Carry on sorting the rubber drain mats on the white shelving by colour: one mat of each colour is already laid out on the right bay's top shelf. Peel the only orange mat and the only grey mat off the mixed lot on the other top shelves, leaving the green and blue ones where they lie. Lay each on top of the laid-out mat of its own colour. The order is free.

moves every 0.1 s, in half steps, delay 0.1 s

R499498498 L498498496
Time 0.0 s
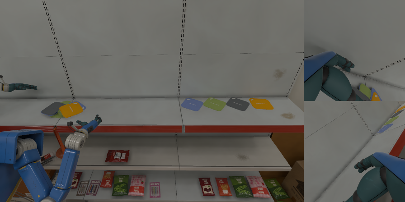C534 R397674458451520585587508549096t515488623i521606624m504606625e371725356 L261666546598518487496459409096t515512623i521394624m504394625e171693472

B497498500
B490491499
B480482498
B470474497
R514502487 B461467495
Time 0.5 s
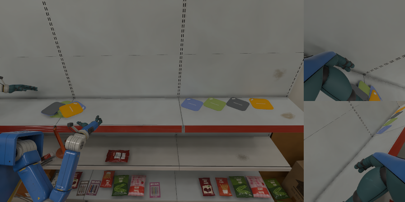C534 R404674449451520585587508548096t515488623i521606624m504606625e377725348 L269667538598517487495459409096t515512623i521394624m504394625e178693465

L516490491 B455461495
B451458495
B449457494
B450459494
B455462495
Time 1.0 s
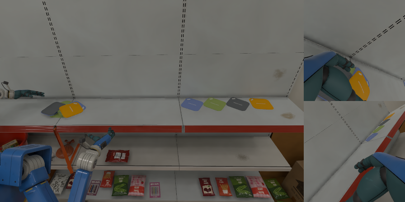C534 R427675423453520586588508546096t515488623i521606624m504606625e398725321 L294666514597518485493459409096t515512623i521394624m504394625e202693443

B460466495
B468472496
B478481497
R491494504 B488490499
hold
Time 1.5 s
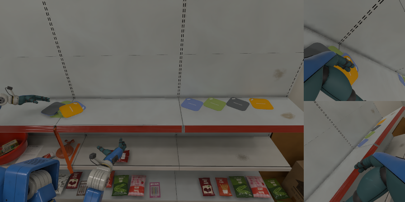C534 R441675406454519587589509545096t515488623i521606624m504606625e410725305 L309666499597518484493459409096t515512623i521394624m504394625e215693429

hold
hold
hold
hold
hold
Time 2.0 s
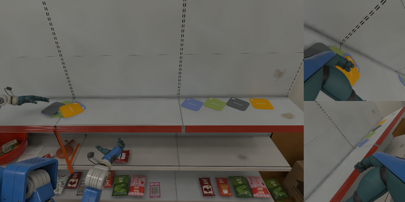C534 R439674407454520586589508545096t515488623i521606624m504606625e410725305 L307666500597517484492459409096t515512623i521394624m504394625e215693429

hold
hold
hold
hold
R477500521498492496500t500505501i500495501m500494500 L490502498503500503500t500495501i500505501m500506500
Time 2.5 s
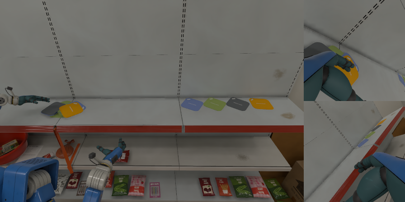C534 R440674407454520586589508545096t515488623i521606624m504606625e410725305 L308666500597518484492459409096t515512623i521394624m504394625e215693429

R457504546497484493500t500512501i500488501m500488500 L484506498507500506500t500489501i500512501m500512500
R438506567496478491500t500510501i500486501m500488500 L478512501509500509500t500488501i500514501m500512500
R431508575495476489500t500513500i500488500m500488500 L476514504509502509500t500487500i500512500m500512500
R427508581497476488500t500512500i500489500m500488500 L473516503509502511500t500488500i500511500m500512500
R425508582496474486500t500504500i500498500m500499500 L470516502512502512500t500496500i500502500m500502500
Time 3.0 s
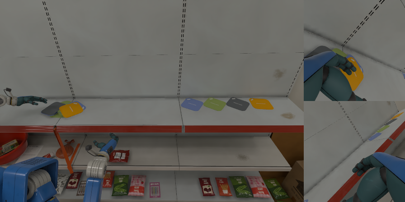C534 R423677425440527575578503562066t515506624i521587626m504588625e420723313 L302671501595527485495465406066t515494624i521414626m504412625e213693427

R426508579494474487500t501516500i500490500m500494500 L470516501512500512500t500484500i500511500m500506500
R426508579494474487500t500504500i500498500m500498500 L470518501512500512500t500496500i500502500m500501500
R429508580495476489500t501517499i500489499m500492499 L470518502512502512500t501484499i500510499m500507499
R429508580495476489500t499497500i500501500m500497500 L469518503513502514500t500503500i500498500m500503500
R427508581497476488500 L469518503513502514500i500498500m500502500
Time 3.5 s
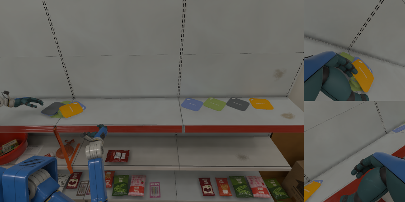C534 R406680444429537560564499577048t516518624i521579625m504583625e435715330 L295676502592538487497474403048t516482624i521421625m504417625e209693424

R424508580497474488500 L470518501512500512500
R426508579495474489500t500496500 L470518501512500512500
R427506581494474487500 L470518501512502512500
R425506582496476486500 L470518502512502512500t500501500
R425508582497476488500 L470516502512502512500
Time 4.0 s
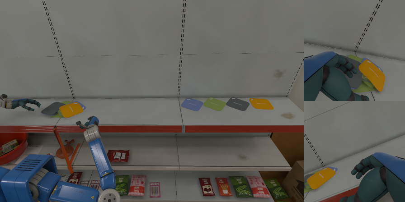C534 R387684464422547541544497590058t515510625i521583626m504583625e446700355 L288682503587549491498484401057t515489625i521417626m504417625e205694421

R425508582495474489500 L472514502512502512500
R427506581495474489500 L476514500509500511500
R428506583495476489500 L476514500509500509500
R426506584497476488500 L478514501509500509500
R426506579497476488500 L480512500509502509500
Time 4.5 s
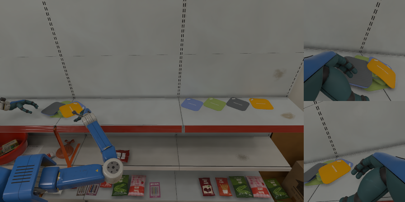C534 R369687484420556521524497597058t515510625i521583626m504583625e444690384 L282686504581558495499493400058t515489625i521417626m504417625e202694418

R426506575495476489500 L482512499508502507500
R433506565496478491500 L482510499507500506500
R440504558499480492500 L482508499507500506500
R451502546499484494500 L486504498507500506500
R462502537498488495500 L488504499505502506500
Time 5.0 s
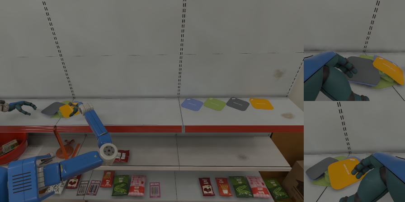C534 R353689500423563504505499600058t515510625i521583626m504583625e431693409 L277690505578563498498499400058t515489625i521417626m504417625e200695415

R479500521
hold
hold
hold
hold
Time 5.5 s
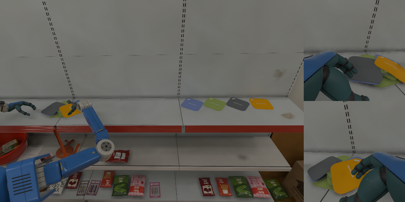C534 R350690503423564502502500600058t515510625i521583626m504583625e428693413 L277690505577564498498500400058t515489625i521417626m504417625e200694415

hold
R501494497 L500496496
R502494495
R502494495
hold
hold
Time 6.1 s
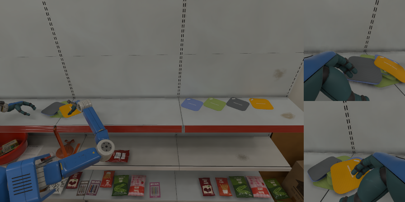C534 R351689503423564502502500600058t515510625i521583626m504583625e428693412 L277690504577564498498500400058t515489625i521417626m504417625e200694415

hold
R478500505 L526498499
R457502513 L555500501
R438506519 L579504504
R433508521 L588506506
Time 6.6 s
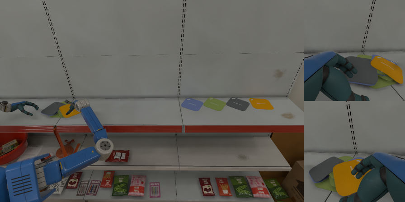C534 R342691506423564502502500600058t515510625i521583626m504583625e424693417 L288691505577564498498500400058t515489625i521417626m504417625e204695419

R437516520502502499500 L588506506
R443522515 L585510503502502499500e551514536
R458532510 L566524501
R476538506500502500500 L548536500
R490540502 L526542499
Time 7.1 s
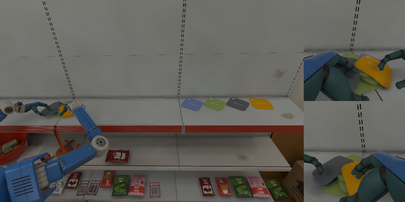C534 R331699510424565503504500600058t515510625i521583626m504583625e416697422 L305697507577564498497500400058t515489625i521417626m504417625e214698426

R495534498 L513542499
R498528496 L503536497
R498522496 L501526497
L498512496
L499504498
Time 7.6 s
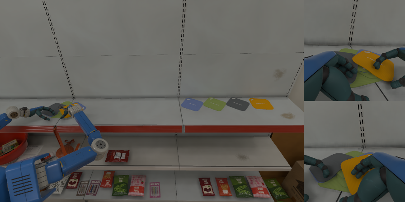C534 R330703509424564504504499600058t515510625i521583626m505584625e416700421 L306704507577564498497501400058t515489625i521417626m505416625e214702425

R499508498
hold
Rm498499501
L492502493
L478504481m499501501
L459504468
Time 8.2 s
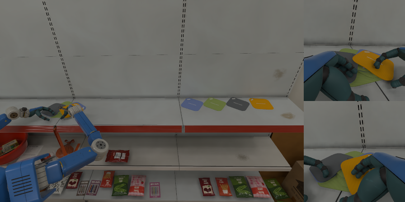C534 R331703509423564504504498600058t515510625i521583626m505584625e416701421 L305704505577564498497502400059t515489625i521417626m505414626e213702424

Rm497499500 L442504458m498503500
L435504453m497505499
L436504446m497505499
L449500440m499504499
L466500434
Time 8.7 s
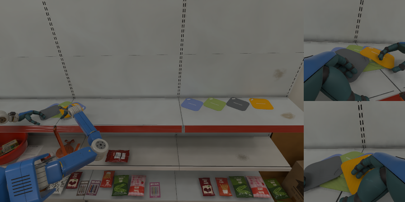C534 R330703509423564504504498600058t515510625i521583626m504584625e416701421 L291705493577564499497501400058t515490625i521417626m503417625e199702411

R501500497 L481502438e468502458
R503482497 L490500448e475504465
R508474483 L493492466
R517474464 L499476492m500500501
R521490453m501500500 L506468517
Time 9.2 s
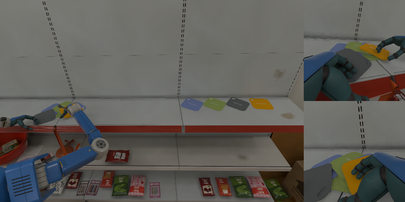C534 R332700505424565503504499600058t515510625i521583626m502583625e419699420 L288702484577564498497501400057t515490625i521417626m503419625e193701404

R519508461 L512474536m501498501
R513522475m502501500 L514488542m501498500
R506528489 L511496539
R508520488 L507498525
R515510476 L500496511
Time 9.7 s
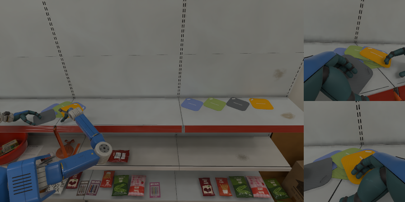C534 R335705500424564503504499600059t515510625i521583626m505585625e423702414 L290700492577564498497500400058t515490625i521417626m504416626e198700411

R529502456m499499500
R540500443m499498500
R539500436
R530500434m499498500e542488446
R516500438m499498500
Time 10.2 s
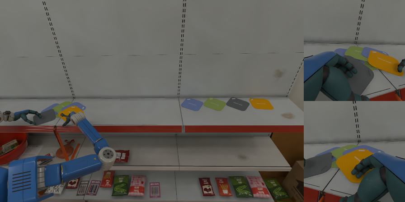C534 R343705486424564504504499600058t515510625i521583626m505584625e433701403 L290700492577564498497501400058t515490625i521417626m504416626e199700411

R508500444
R501492464m499497500
R499476492
R496470520
R493478538m500501500
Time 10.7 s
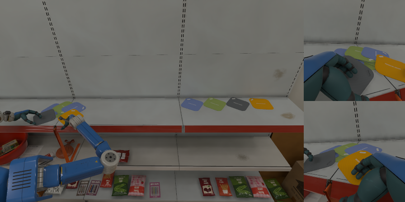C534 R343701483424565503504500600057t515510625i521583626m503582625e435698400 L290700492577564498497501400058t515490625i521417626m504416626e199700411

R493490543
R493494538
R495496524
hold
R500496500
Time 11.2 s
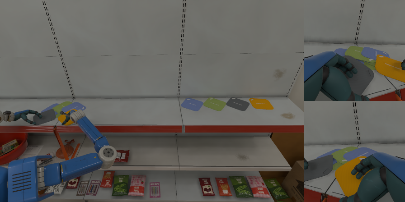C534 R342701490424565503504500600058t515510625i521583626m504583625e431698406 L290700492577564498497501400058t515490625i521417626m504416626e199700411

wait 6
R499498498
hold
hold
hold
R495506504 L497508503
R492516510 L494516507
R493522510 L494522507
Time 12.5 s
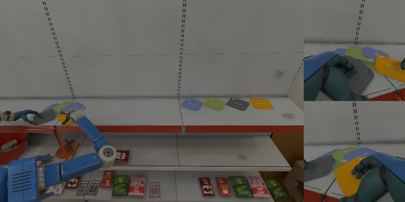C534 R341702491424565503504500600058t515510625i521583626m504583625e430700407 L290701493577564498497501400058t515490625i521417626m504416626e199701411

R496518502 L498518501
R500510485 L500510485
R499504470 L499502470500500500500
R498502457 L498500457
R498502451m500499500 L499500454m499502500
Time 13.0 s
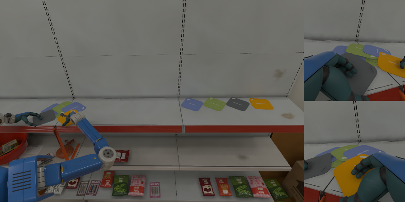C534 R341705489424564504504499600058t515510625i521583626m504585625e432701404 L289705490577564498497501400059t515490625i521417626m505415625e197702408

R497502453 L499500459
R500502461m500498500 L497498464
R501498473504496500500m499498500 L496498476504504500500
R506496484512492501500 L494494487513508499500
R510492489520488500500m499498500 L492490493521512497500m499502500
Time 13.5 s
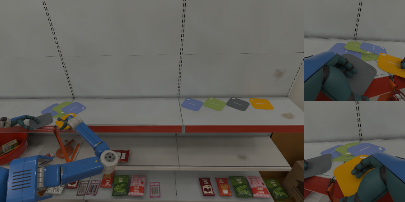C534 R341705480423564504501495600058t515510625i521583626m504583625e435701398 L288705482577564499494505400058t515490625i521417626m504417626e193702402

R513488490524486500500 L488488492525514497500
R511490486529486500500m500500499 L488492488529512496500m500500499
R509496485531488501500m500501500 L489496485531510497500m501499500
R507504486534494502500 L493504485533506496500e495534465
R502512486534498502500e505528463 L498510486535502495500
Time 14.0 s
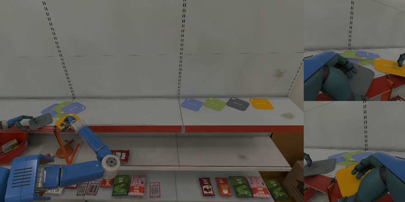C534 R344704478422562513492470595058t515510625i521583626m504583625e438704390 L286704480579561507486530406058t515490625i521417626m504417625e190706395

R501514487532500503500 L499514487532500494500
R501512487530500504500 L499512487531500495500
R501512488528500503500 L499512487526500495500
R500510491523500503500 L499508492522500495500
R497504508513500501500 L501504508
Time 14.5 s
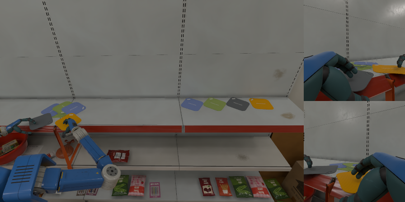C534 R344707476421555528493447585058t515510625i521583626m504584625e438712382 L286707478581554522487553416058t515490625i521417626m504417625e190714386

R495500524 L504500524504500500500
R496498535 L508498533
R495498533 L508498532
R497496519 L504498518
hold
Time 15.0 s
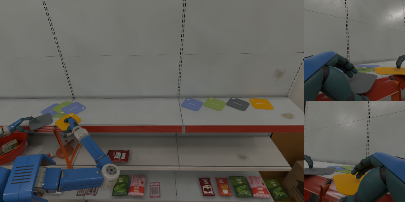C534 R343708483421554528493445583058t515510625i521583626m504584625e436711387 L287708485581554523487554417058t515490625i521417626m504417625e193714392

hold
L500496496
R499498498
Rt500505500i500495500m500495500 Lt500496500i500505500m500505500
hold
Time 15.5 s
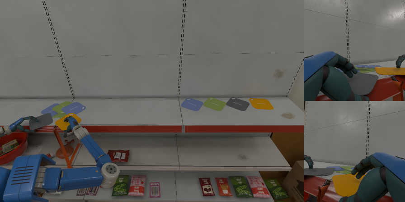C534 R343708483421554529493445583058t515510625i521583626m504583625e436711387 L287708485581554523487555417058t515490625i521417626m504417625e193714392

Rm500495500 Lt500496500m500505500
Rt500504500i500495500m500495500 Lt500496500i500505500m500505500
Rt500504500i500494500m500495500 Lt500496500i500505500m500505500
Rt500504500i500494500m500495500 Lt500496500i500505500m500505500
Rt500504500i500494500m500495500 Lt500496500i500506500m500505500
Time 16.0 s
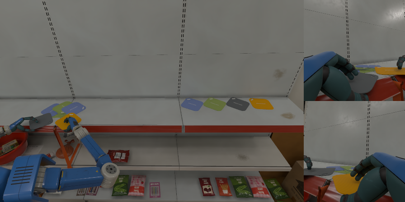C534 R343708483421554529493445583043t515517625i521574626m504575625e436711387 L287707485581554523487555417044t515484625i521425626m505425626e193714392

Rt500504500i500494500m500495500 Lt500495500i500506500m500505500
Rt500505500i500494500m500495500 Lt500495500i500506500m500505500
Rt500505500i500494500m500495500 Lt500495500i500506500m500505500
Rt500505500i500494500m500495500 Lt500495500i500506500m500505500
Rt500505500i500494500m500495500 Lt500495500i500506500m500505500
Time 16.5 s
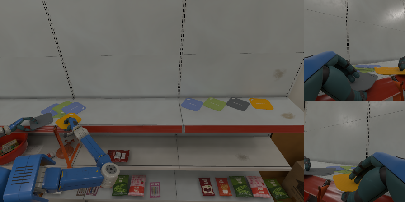C534 R343708483421554529493445583029t516522625i521566626m504568625e436711387 L287707485581554523487554417030t516478625i521434626m505432626e193714392

Rt499506500i500494500m500494500 Lt500494500i500506500m499505500
Rt499506500i500493500m500494500 Lt499494500i500506500m499506500
Rt500506499i500493499m500493499 Lt499494500i500506500m500506500
Rt500506500i500493500m500497499 Lt500494500i500506500m500507499
Rt500506500i500494500 Lt500494500i500506500m500505499
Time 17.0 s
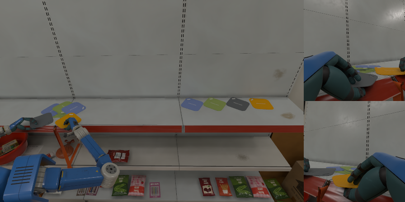C534 R343707483421554529493445583014t515530624i521556626m504564627e436711387 L287707485581554523488555417015t515470625i521442626m504437627e193714392

Ri500494500 Lt500494499i500507499m500502498
Rt500505500i500493498 Lt500494499i500507499
Rt500506499 Lt500494500i500506499
Rt500506500 Li500505499m500502499
Rt500505499i500497499m500497499 Lt500494500
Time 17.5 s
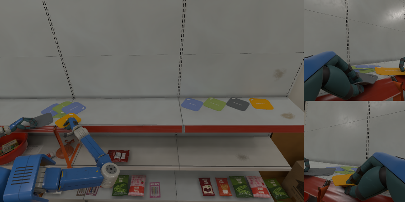C534 R343707483421554529493445583007t515535625i521549625m504564626e436711387 L287707485581554523487555417006t515464625i521449626m504437626e193714392

Rt501510497i499494498m500495498 Lt500496499i500503499
Rt501515495i499491496m500492498 Lt500491497i499506498m500504499
Rt501516495i498490496 Lt501487495i499509496m500506498
Lt501484495i498511496m500507498
hold
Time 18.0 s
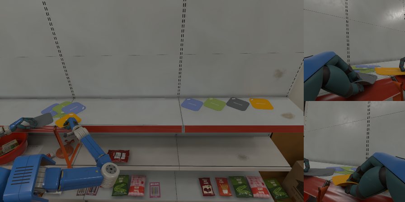C534 R343707483421554529493445583004t515536625i521549625m504562626e436711387 L287707485581554523487555417004t516462625i522450626m504437626e193714392

Lt501485495
Rt502515495
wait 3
R499500498 L499498498
R499498498 L499496498
hold
R499496498 L499494498
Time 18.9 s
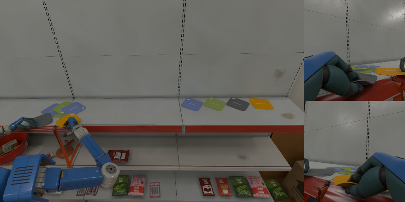C534 R343707483421554529493445583004t514536625i520549625m504561626e436711387 L287707485581554523487555417003t515462625i521450626m504439626e193713392

L501494497
R501494497 L501492497
R501494497
R499494498 L499492498
R498494496
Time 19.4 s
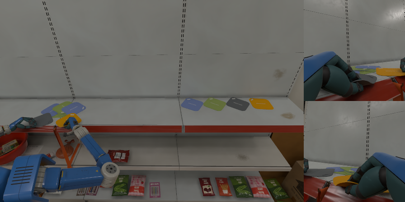C534 R343706483421554529493445583002t514536625i520549625m504558625e436711388 L287706485581554523487554417001t515462625i521450626m504442625e193713392

R498494496 L499494498
hold
R499496498
L501496497
hold
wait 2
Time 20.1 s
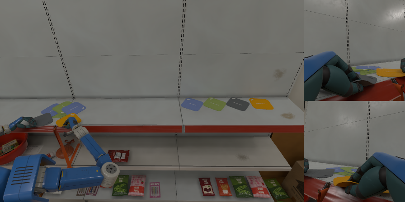C534 R343706483421554529493445583002t514536625i520549625m504557625e436711388 L287705485581554523487555417001t515462625i521450626m504442625e193713392

R500474500 L500476500
R500450504 L500452504
R501424508 L499428507
R501414508 L500418509
R500406509 L500412509
